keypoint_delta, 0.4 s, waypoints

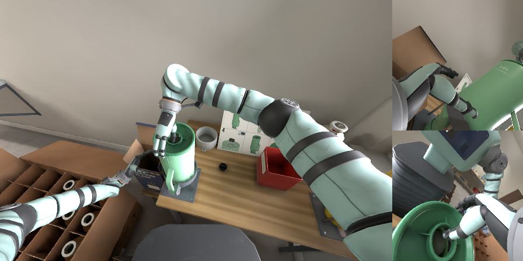R -90 373 257, -6 99 -14, -36 -15 -92, 57, tips 13 4 105, 18 74 105, 4 74 106. L -204 552 306, 95 -31 -5, -3 5 -100, 81, tips 13 11 103, 17 -85 105, 3 -90 105. Base. Head 0 45. Camera 735, 0 75 66, 100 0 0

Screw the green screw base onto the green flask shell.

R499500499498500496501502505t500500500i500500500m500500500 L500500500t500499500i500496499m500500500 B500500500
